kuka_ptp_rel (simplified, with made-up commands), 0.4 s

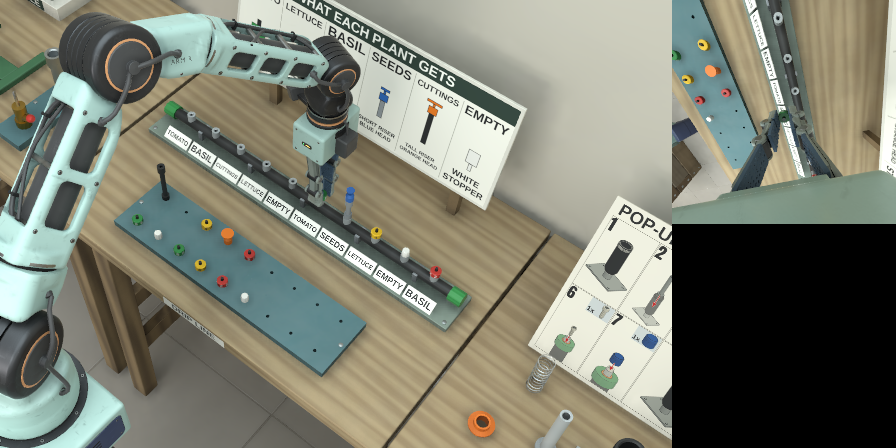R joints -15 46 -31 84 25 58 68, 595 -46 125, -2 -1 -100, 100 1 -2, 17. Torso joints 416. Base. Camera -144 -575 1290, 49 32 -81, 62 -78 6

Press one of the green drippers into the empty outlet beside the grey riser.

PTP_REL {A1 -0.37, A2 3.74, A3 0.66, A4 -6.54, A5 0.35, A6 2.55, A7 3.07}
GRIP(0.3)
